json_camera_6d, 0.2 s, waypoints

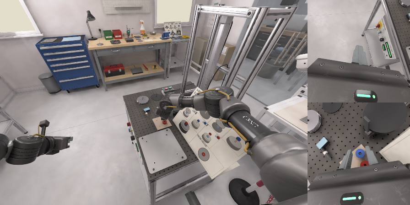R 76 87 877, 9 17 98, 99 9 -10, 40. L -427 185 610, 2 13 99, 100 2 -2, 0. Base. Camera 1479, 0 -76 -65
{"right": {"position": [0.076, 0.087, 0.877], "rotation": [0.105, -0.981, 0.163, 0.991, 0.089, -0.103], "gripper": 0.040}, "left": {"position": [-0.427, 0.185, 0.610], "rotation": [0.026, -0.991, 0.128, 0.999, 0.024, -0.022], "gripper": 0.000}, "base": [0.000, 0.000, 0.000]}

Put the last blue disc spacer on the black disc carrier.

{"right": {"position": [0.077, 0.103, 0.893], "rotation": [0.104, -0.981, 0.162, 0.991, 0.088, -0.102], "gripper": 0.040}, "left": {"position": [-0.427, 0.185, 0.610], "rotation": [0.026, -0.991, 0.128, 0.999, 0.024, -0.022], "gripper": 0.000}, "base": [0.000, 0.000, 0.000]}
